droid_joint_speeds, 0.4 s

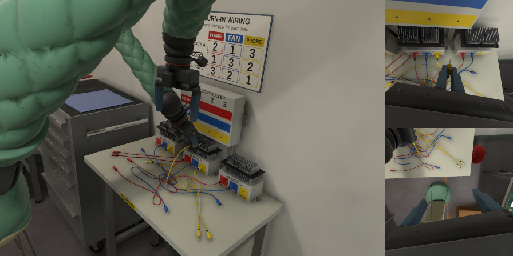R joints -19 137 34 132 128 -67 44, 530 -232 1220, 0 0 -100, 20 -98 0, 110. L joints 119 14 -129 112 -115 48 -82, 760 -80 997, 54 -12 -83, -22 -97 0, 11. Torso joints 681. Base. Camera 69 -782 1476, 64 66 -39, 74 -67 6

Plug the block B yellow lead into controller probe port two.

[0.01, -0.01, 0.00, 0.00, 0.00, -0.01, 0.00, 0.00, -0.14, 0.11, 0.14, -0.27, 0.13, 0.30, -0.02, 1.00, -0.004, 0.000, 0.000, 0.000]
